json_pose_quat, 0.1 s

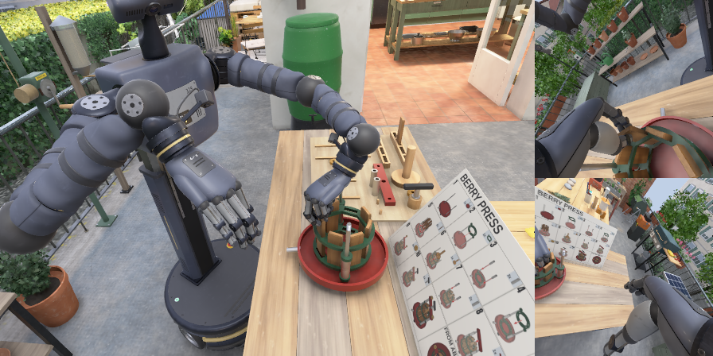R 538 -290 386, 0 0 -100, 100 0 0, 96, tips 15 -12 123, 21 106 124, 4 106 125, -13 107 122, -28 104 102. L 581 -31 190, 9 -11 -99, 57 82 -4, 5, tips 15 -37 125, 24 -55 126, 7 -58 125, -10 -43 56, -22 -41 51. Base. Camera 842 -534 745, -51 62 -59, 81 58 -10
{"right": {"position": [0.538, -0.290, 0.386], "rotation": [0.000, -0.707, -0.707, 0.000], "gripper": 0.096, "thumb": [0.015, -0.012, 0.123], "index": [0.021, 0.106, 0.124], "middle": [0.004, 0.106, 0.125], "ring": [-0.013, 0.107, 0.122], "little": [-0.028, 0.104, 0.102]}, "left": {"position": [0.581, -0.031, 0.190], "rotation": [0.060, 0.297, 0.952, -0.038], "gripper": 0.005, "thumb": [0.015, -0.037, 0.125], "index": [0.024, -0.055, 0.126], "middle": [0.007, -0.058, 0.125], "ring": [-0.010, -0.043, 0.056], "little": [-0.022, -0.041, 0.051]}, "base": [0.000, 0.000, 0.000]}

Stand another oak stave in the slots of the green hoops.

{"left": {"position": [0.582, -0.031, 0.183], "gripper": 0.000, "thumb": [0.018, -0.055, 0.118], "index": [0.022, -0.044, 0.121], "middle": [0.006, -0.052, 0.123]}}
